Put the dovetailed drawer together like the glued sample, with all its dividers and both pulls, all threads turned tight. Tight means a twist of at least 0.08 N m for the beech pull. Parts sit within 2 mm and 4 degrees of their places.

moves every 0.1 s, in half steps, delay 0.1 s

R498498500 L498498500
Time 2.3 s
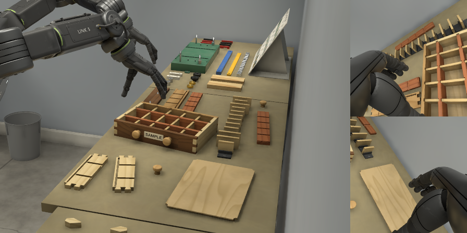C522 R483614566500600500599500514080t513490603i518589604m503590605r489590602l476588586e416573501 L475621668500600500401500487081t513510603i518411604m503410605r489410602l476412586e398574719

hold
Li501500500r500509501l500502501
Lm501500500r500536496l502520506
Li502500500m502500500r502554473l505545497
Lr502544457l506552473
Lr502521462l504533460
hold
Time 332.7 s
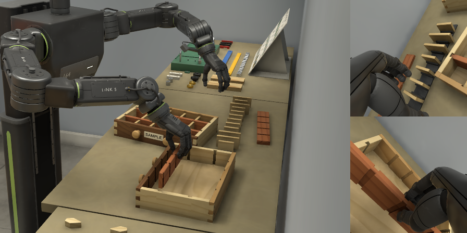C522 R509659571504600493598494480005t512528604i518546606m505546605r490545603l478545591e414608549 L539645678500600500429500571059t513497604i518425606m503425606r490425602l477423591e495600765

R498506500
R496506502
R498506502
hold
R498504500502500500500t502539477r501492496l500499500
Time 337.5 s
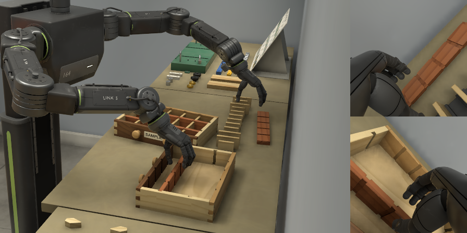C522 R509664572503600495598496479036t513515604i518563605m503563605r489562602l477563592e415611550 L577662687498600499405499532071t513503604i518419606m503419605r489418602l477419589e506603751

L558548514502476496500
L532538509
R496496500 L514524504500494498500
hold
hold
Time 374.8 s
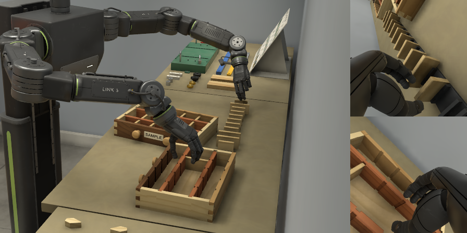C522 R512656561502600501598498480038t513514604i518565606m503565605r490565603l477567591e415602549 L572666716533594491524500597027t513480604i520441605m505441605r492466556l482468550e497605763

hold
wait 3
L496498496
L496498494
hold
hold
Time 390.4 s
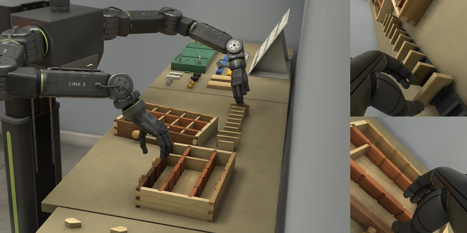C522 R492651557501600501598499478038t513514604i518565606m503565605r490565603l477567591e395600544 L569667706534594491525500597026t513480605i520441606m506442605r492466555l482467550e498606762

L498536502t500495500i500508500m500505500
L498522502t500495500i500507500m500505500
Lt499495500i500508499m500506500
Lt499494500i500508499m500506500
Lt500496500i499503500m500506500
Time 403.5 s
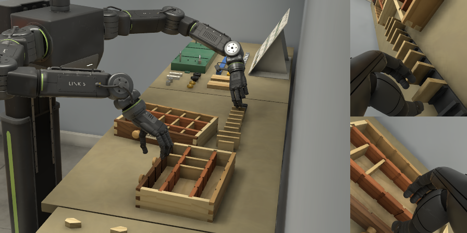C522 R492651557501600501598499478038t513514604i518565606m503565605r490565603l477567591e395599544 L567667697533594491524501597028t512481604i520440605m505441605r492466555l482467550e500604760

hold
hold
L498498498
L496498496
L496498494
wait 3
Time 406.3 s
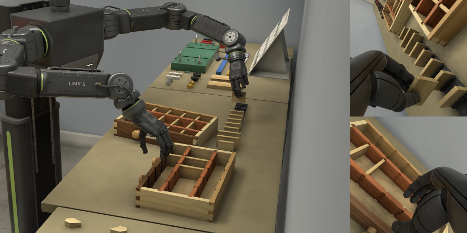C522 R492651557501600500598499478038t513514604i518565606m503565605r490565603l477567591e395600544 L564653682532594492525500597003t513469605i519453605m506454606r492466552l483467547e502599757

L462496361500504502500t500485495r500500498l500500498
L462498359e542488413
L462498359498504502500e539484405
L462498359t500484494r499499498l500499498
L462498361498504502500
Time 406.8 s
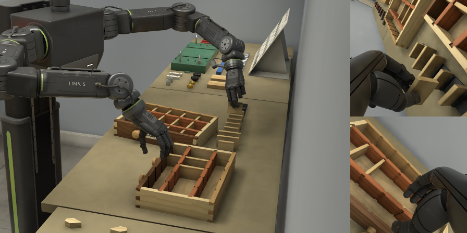C522 R492651557501600500598499478038t513514604i518565606m503565605r490565603l477567591e395600544 L557653653531595492527500596003t513469605i520453605m506454606r492467549l483467545e511597741

L462500361
L462500361500504502500
L462500359e513496374
L464498359500502502500e504500370
L464498359e494502370
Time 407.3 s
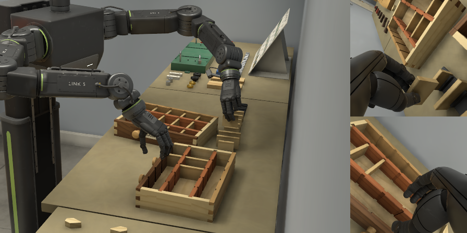C522 R492651557501600500598499478038t513514604i518565606m503565605r490565603l477567591e395599544 L550653624529595491529500596003t513469605i520453605m506454606r491466548l482466544e516595718

L462498361498502502500e486510368
L462498361498504500500e476516365
L464500363498504500500e466522357
L466502369
L471510387500502500500
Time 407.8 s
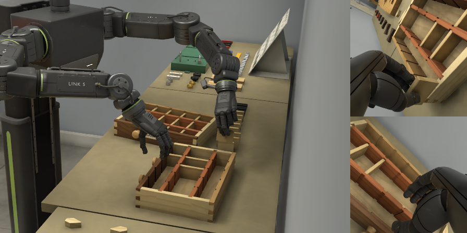C522 R492651557501600501598499478038t513514604i518565606m503565605r490565603l477567591e395599544 L543653595527596491531500595003t513469605i520453605m506454606r491466548l482466544e514597691

L474520409498502502500t500485494i499507497m499509495r500499499l500499499
L482524440
L489524468
L496518490
Li498505498r500499500
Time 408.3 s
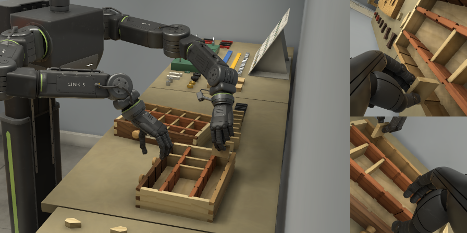C522 R492651557501600501598499478038t513514604i518565606m503565605r490565603l477567591e395599544 L539657579526596490532501595003t513470605i521454605m507454605r492465547l482465543e505603671

L500502502500500498500
hold
L498498504
hold
hold
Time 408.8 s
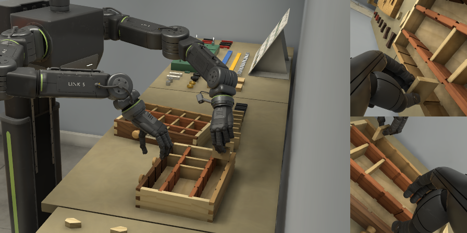C522 R492651557501600501598499478038t513514604i518565606m503565605r490565603l477567591e395599544 L539658579527596490532501595003t513470604i520453605m507454605r492464547l482465543e504604670

hold
L498498504
Lt501485495m498510495
L498500504500502500500
L498500506502504500500
L498504506502504502500
L498506506502502504500
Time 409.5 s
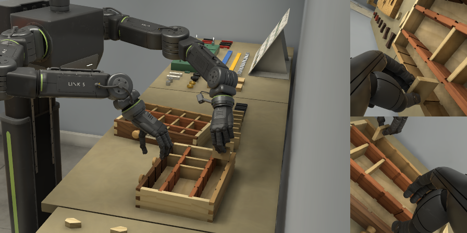C522 R492651557501600501598499478038t513514604i518565606m503565605r490565603l477567591e395599544 L540658579527596490533500594003t513470605i520453605m506455605r492464547l482465543e504605670

L500508506
L500508504502500504500
L500506504500500502500
L498504504500500498500
L498504504498500490500
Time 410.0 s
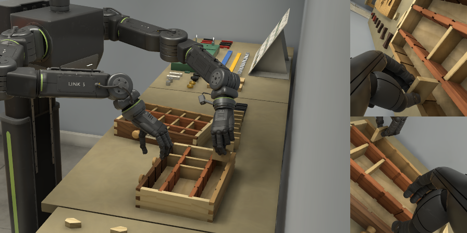C522 R492651557501600501598499478038t513514604i518565606m503565605r490565603l477567591e395599544 L540660579524597491534500594003t513470605i520453605m506455605r492464547l482465543e502606667

L496502504496500486500
L494504506494500484500
L494506506494500486500
L496506506496500492500
L496504504500500500500
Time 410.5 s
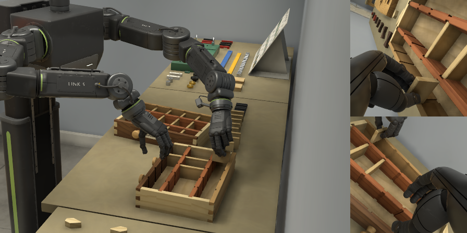C522 R492651557501600501598499478038t513514604i518565606m503565605r490565603l477567591e395599544 L540661579532594489534499594003t513470605i520453605m506454605r492464547l482465543e505605671

L498502504500500504500
hold
L498498504500500502500
L498498504
Li499504498m498511494
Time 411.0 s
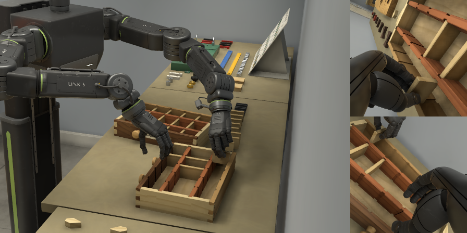C522 R492651557501600501598499478038t513514604i518565606m503565605r490565603l477567591e395599544 L540662579531594489534500594003t513470605i520453605m506454605r492464547l482465543e505606672

hold
L498502504
L498510504
L496522502
L496534502502500498500
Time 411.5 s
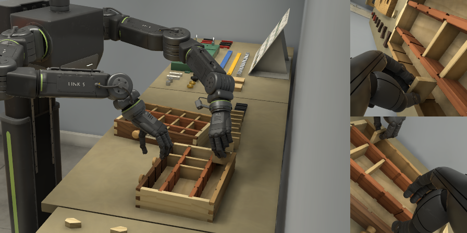C522 R492651557501600501598499478038t513514604i518565606m503565605r490565603l477567591e395599544 L540662579531594489534500594003t513470605i520453605m505455605r492464547l482465543e505606671

L496542502
L498540504502500498500
L496534504
L498522504
L498512504
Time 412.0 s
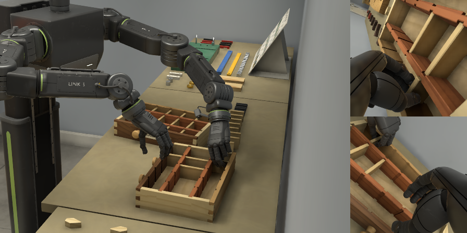C522 R492651557501600501598499478038t513514604i518565606m503565605r490565603l477567591e395599544 L539670579532594490534498594003t513470605i520453605m505455605r492464547l482465543e503611669

hold
L498502504t500485494i500504499
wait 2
Lt500492498i499502500m499505498
L500502504t500500501i499500500m500500501
Lt500501500i500499500m500499500
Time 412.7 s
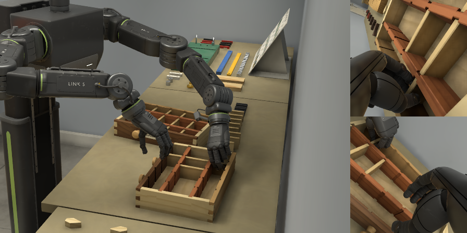C522 R492651557501600501598499478038t513514604i518565606m503565605r490565603l477567591e395599544 L539672579532594490534498594003t512470604i520453605m505455605r492464547l482465543e502612669

L498500504t500501500i500498500m501498500
Lt500501499i500497499m500498499
L498494504t500502500i500497500m500497500
L498482504t501508499i500491500m500490499r500500502l500501503e500486498
L498466504t501508500i500491501m500489500r500501503
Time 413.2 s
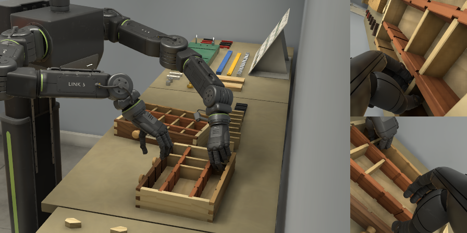C522 R492651557501600501598499478038t513514604i518565606m503565605r490565603l477567591e395599544 L539672579532594490534498594009t512473605i520450605m505452605r492464547l482465543e502612669

L498442506r500503504l500502505
L498420508t500503500r500501505l500501503
L501412522r500500503l500500503
L505414540r500500503l501500501
L514436568500498500500r500500502l501500501e538448569
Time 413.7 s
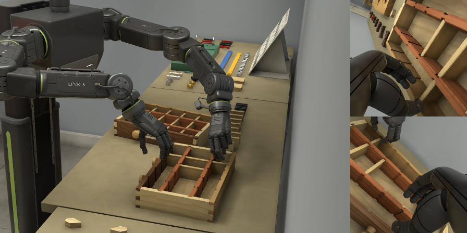C522 R492651557501600501598499478038t513514604i518565606m503565605r490565603l477567591e395600544 L540661580532594490534498594027t513480604i520441605m505441605r492466553l482467548e505604672

L520462591l500500501e540456591
L525486615500496500500r500500501l500500501e543468607
L528500629l500500501e537480621
L530508637500496502500e531490621
L530512639500496502500e521498625
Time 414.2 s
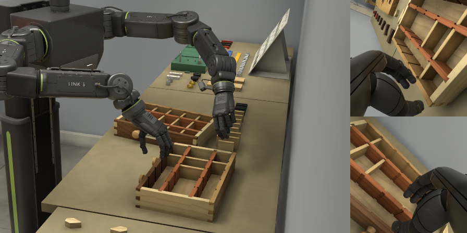C522 R492651557501600501598499478038t513514604i518565606m503565605r490565603l477567591e395599544 L544653597533594491532498595027t513481604i520441605m505441605r492466555l482467549e514595691

L532512639e513500620
L532514639500496500500
L532514637
L532514637500496500500
L532512639500496502500
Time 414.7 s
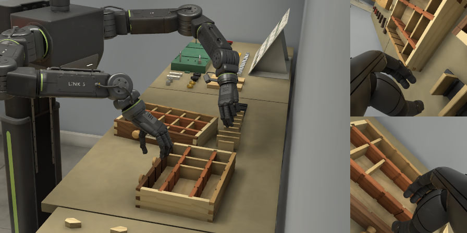C522 R492651557501600501598499478038t513514604i518565606m503565605r490565603l477567591e395599544 L550655625533594491530499595027t513481604i520441605m505441605r492466555l482467550e516594717

L532512639500496502500e479518605
L532512637500496500500e473516601
L530512635500496500500e470514591
L530512635500496500500e466516587
L530512635500496500500e466516577
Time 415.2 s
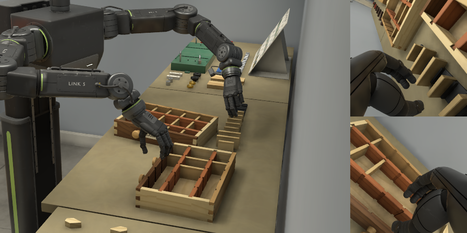C522 R492651557501600501598499478038t513514604i518565606m503565605r490565603l477567591e395599544 L557658653533594491527499596027t513481604i520441605m505441605r492466555l482467550e511598739

L530514633500496500500
L529516627500496500500
L525524609
L520528589
L512530560500498500500
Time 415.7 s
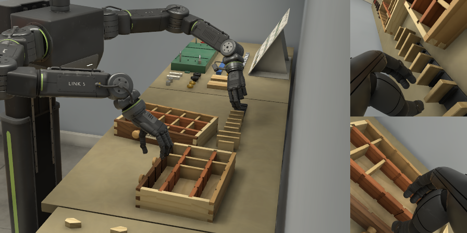C522 R492651557501600501598499478038t513514604i518565606m503565605r490565603l477567591e395599544 L563661679533594491525500597027t513481604i520441605m505441605r492466555l482467550e504602754

L507526534
L500516514
hold
hold
hold
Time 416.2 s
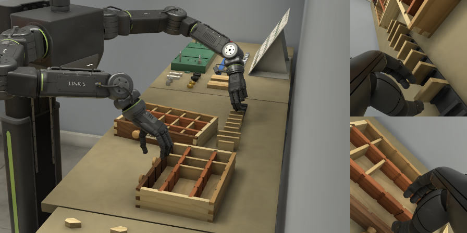C522 R492651557501600501598499478038t513514604i518565606m503565605r490565603l477567591e395599544 L565666687533594492524500597027t513481604i520441605m505441605r492466555l482467550e502604757

L498522500t500497500i500503500m500503500
R496498500 L500542498t500495500i500506500m500505500
R486496498500502500500 L500542498m500505500
R472492495 Lt500496500i500506500m500505500
R452486491 Lt500496500i500506500m500505500
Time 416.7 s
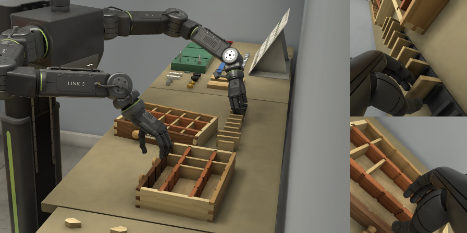C522 R491651557501600500597499477038t513514604i518565606m503565605r490565603l477567591e395599544 L565672687533594492524500597017t513476604i520447606m505446605r492466555l482467550e503606756

R436482488500502500500 Lt500496500i500506500m500505500
R436484488500502502500 Lt500496500i500506500m500505500
R446488489500502502500 Lt500496500i500506500m500505500
R466492495500502502500 L498498500t500495500m500506500
L498492500t499500500i499501499m500506500
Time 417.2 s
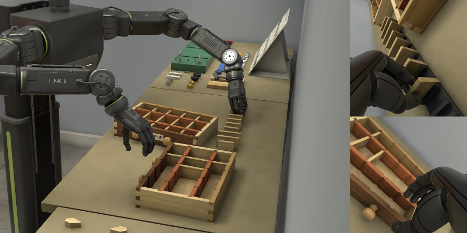C522 R480648555501600500597499476038t513514604i518565606m503565605r490565603l477567591e384599544 L565672687533594492524500597006t513472605i521454607m505453606r492466555l482467550e503606755

L498476502t500495498i499505498m500502499
L498454500t501488496i498507497m500503497r500500498l500500499e500478504
L496428498t502482494i498509497m499504496l501500498
L492410490m499506496r500500497
L481412472i498509497l501500498
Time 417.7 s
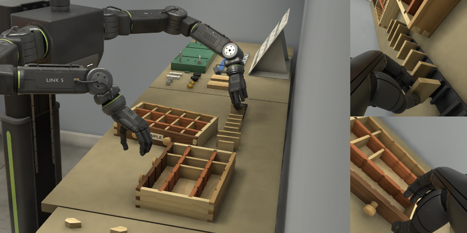C522 R479648555500600500597500476038t513514604i518565606m503565605r490565603l477567591e382599544 L565664687533594492524500597003t513471604i520455606m505454605r492466553l482467548e502603756

L471426451i498510496r500500498l500500498
L456450425500502500500r500500498l500500498
L443470403
L435486390i497508497r500500498l500500498e525480459
L431494382500502500500
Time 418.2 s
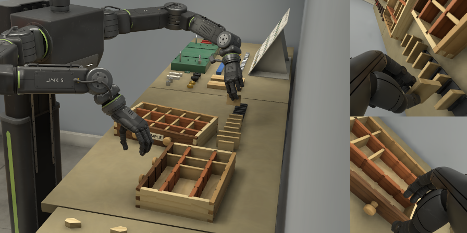C522 R479648555500600500597500476038t513514604i518565606m503565605r490565603l477567591e382599544 L558653674533594492525500597003t512471605i521456606m505454605r492466551l482467546e503599755

L429498380r500500498l500499498
L427498380498504498500
L427498380e534482423
L427498380i498510496r500499499l500499499e532476417
L429498380498502498500e531476403
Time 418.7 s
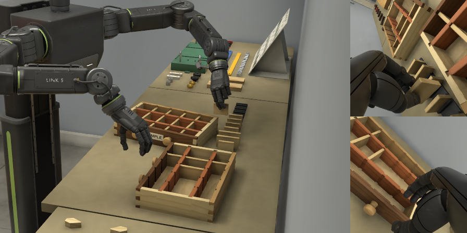C522 R479648555500600500597500476038t513514604i518565606m503565605r490565603l477567591e382599544 L544652649534594491526500597003t512471604i520455606m505454605r492466548l482466544e509595744

L427498380e527480397
L429500380498504500500e521478395
L429498380i497509497r499499499e517486388
L429498382498504498500e511490386
L427498382e505494382
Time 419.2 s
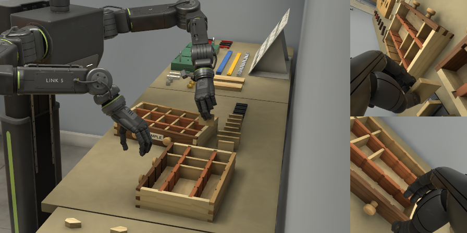C522 R479648554500600500597500476038t513514604i518565606m503565605r490565603l477567591e382599544 L530652624534593490528500596003t512471605i520455606m505454605r492465547l482465543e515590723

L427498382e497496380
L429498382498502498500e489498376
L429498382
L431500382498502498500
L431502384
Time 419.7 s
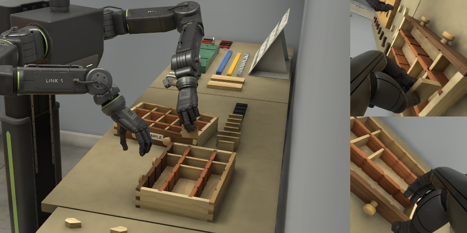C522 R479648554500600500597500476038t513514604i518565606m503565605r490565603l477567591e382599544 L516652599535593490529500596003t512471605i520455606m505454605r491465547l482465543e514589699

L433504390498502500500e461514383
L441512406498502500500
L454518425
L471524453498502498500
L485522474
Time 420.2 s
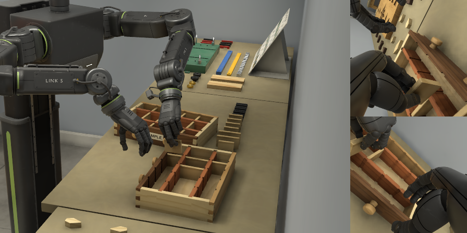C522 R479648554501600500597500476038t513514604i518565606m503565605r490565603l477567591e382599544 L504655578535593489530500595003t512471605i520455606m505454605r491465547l482465543e508592677

L494516490
hold
hold
hold
hold
hold
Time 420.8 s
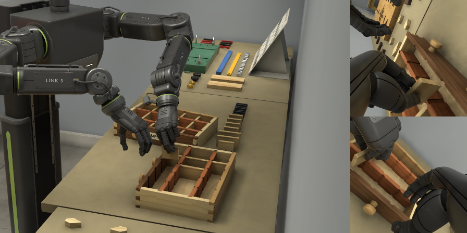C522 R479648554501600500597500476038t513514604i518565606m503565605r490565603l477567591e382599544 L503658575536593488531500595003t512471605i520455606m505454605r491465547l482465543e506594673

hold
R500498504 L500498508
hold
Lt504484494i498510496m500506497r500499500
R500498504
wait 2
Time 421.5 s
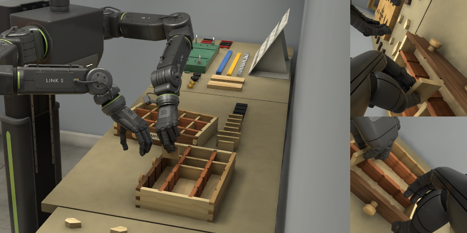C522 R479648555501600500597500476038t513514604i518565606m503565605r490565603l477567591e383599544 L503658576536593488531500595003t513471604i521456606m505454605r491464547l482465543e506594674

L500500502498494502500
L498500502496488504500
L498500502494484506500
L498500502494484504500
L498504502494488502500
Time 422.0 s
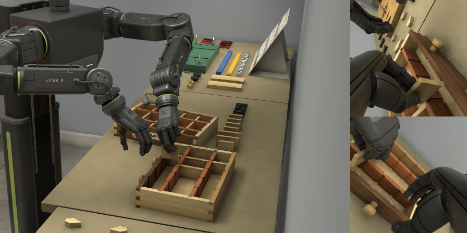C522 R479648555501600500597500476038t513514604i518565606m503565605r490565603l477567591e383599544 L503658576534593489525503597003t513470604i521456606m505454605r491464547l482465543e506595674

L496506502496494498500
L496510504498498496500
L496510504
hold
L496504504500500502500
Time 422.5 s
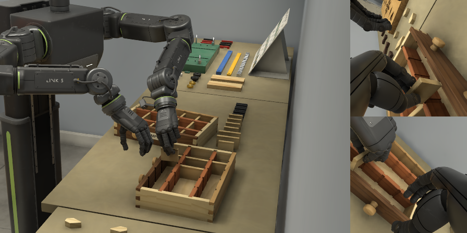C522 R479648555501600500597500476038t513514604i518565606m503565605r490565603l477567591e383599544 L503660576536593488521504598003t513470604i521456606m505454605r491464547l482465543e506596674

L498504504502500508500
L500504502504500514500e496500492
L504504502504500516500
L504504502504500516500
L502504502500500508500
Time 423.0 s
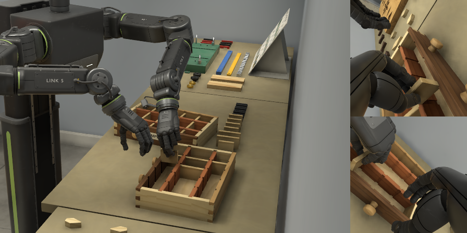C522 R479648555500600500597500476038t513514604i518565606m503565605r490565603l477567591e383599544 L503661576529595490521504598003t513470604i521456606m505454605r491464547l482465543e506597673

L500504502498500500500
L498502504498500496500
hold
hold
hold
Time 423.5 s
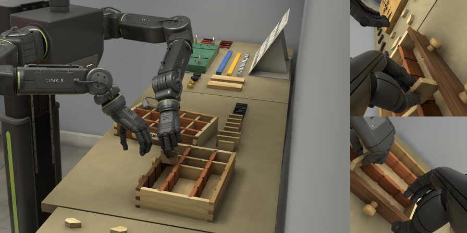C522 R479648555501600500597500476038t513514604i518565606m503565605r490565603l477567591e383599544 L503662576528595490521504598003t513470604i521456606m505454605r491464547l482465543e506597673

hold
L500506502
L500516502
L500530502
L500540502
L500542502
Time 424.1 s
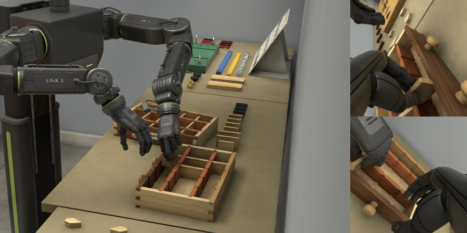C522 R479648555501600500597500476038t513514604i518565606m503565605r490565603l477567591e383599544 L503665576528595490521504598003t513470604i521456606m505454605r491464547l482465543e506599673

L498538502500500500500
L498530504e494512488
L498520502e494506490
Le496504494
hold
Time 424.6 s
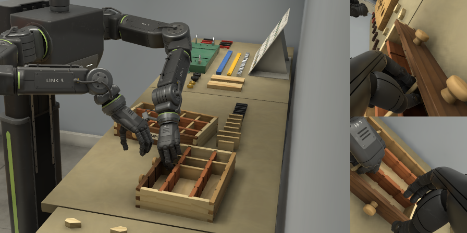C522 R479648555501600500597500476038t513514604i518565606m503565605r490565603l477567591e383599544 L503671575528595490521504598003t513471604i521456606m505454605r491464547l482465543e505603671

L500504504
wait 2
Lt502492498i498505498m500503499
L500504502t500501500i500501500m500501500
Li500499500m500499500
Lt500501500i500498500m500498500
L498498504t500501500i500497500m500497500
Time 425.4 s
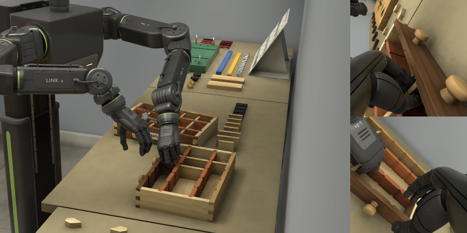C522 R479648555501600500597500476038t513514604i518565606m503565605r490565603l477567591e383599544 L503672575528595490521504598006t512473605i521455606m506454605r491464547l482465543e505603671

L498494504t500502500i501493501m500497500
L498480504t500508499i501486499m500492500r500502502l500500502
L498462504t500510499i500482497m500490500r500502503l500501503
L498434504t500506500i499489498r500501505l501503504
L502412510t500501500i499495499r500501504l501501504
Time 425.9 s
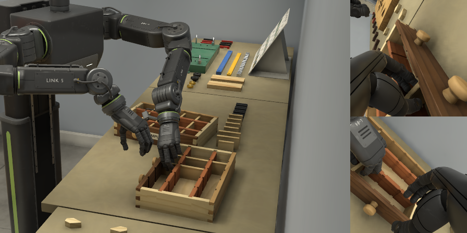C522 R479648555501600500597500476038t513514604i518565606m503565605r490565603l477567591e383599544 L503670575528595490521504598021t512479604i521445606m506445605r491466549l481465544e505602672

L511408524l500500503
L523418543i500501500r500500502l500500502e519444545
L538446571502502498500r500500502e528458567
L553472595l500500501e534472587
L563492612r500500502e537486603
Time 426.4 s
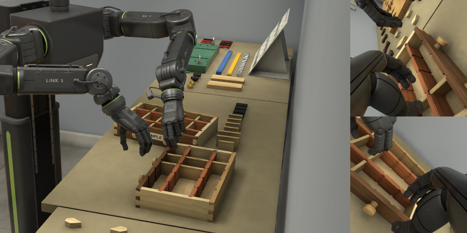C522 R479648555501600501597500476038t513514604i518565606m503565605r490565603l477567591e383599544 L506654581529595490521504598027t512480604i520440605m506441605r492466554l482467549e509592679

L569504622l501500501
L571510626l501500501
L571512628502500498500
L571514628e513506618
L571514628502502498500e505506616
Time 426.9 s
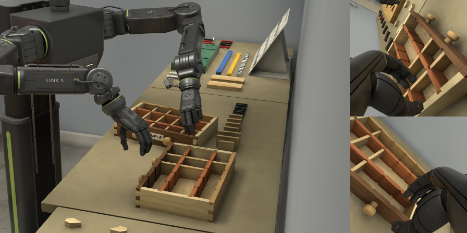C522 R479648555501600500597500476038t513514604i518565606m503565605r490565603l477567591e383599544 L520654604530595490522503598027t512480604i520440605m506441605r492466556l482467550e515590702

L571514628502502498500
L571514628
L571514628502500498500
L571512628
L571512626502500498500e477522595
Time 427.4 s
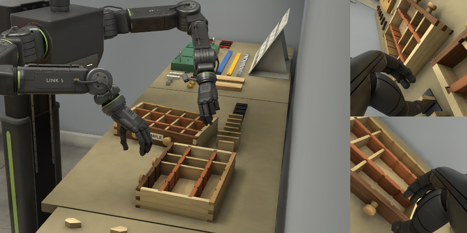C522 R479648555501600500597500476038t513514604i518565606m503565605r490565603l477567591e383599544 L535657630531595491523502597027t512480604i520440605m506441605r492466556l482467550e515593726

L571512626e474522585
L571512626502502498500e470524581
L569512624e470528573
L569514624502502498500e472524561
L567516618
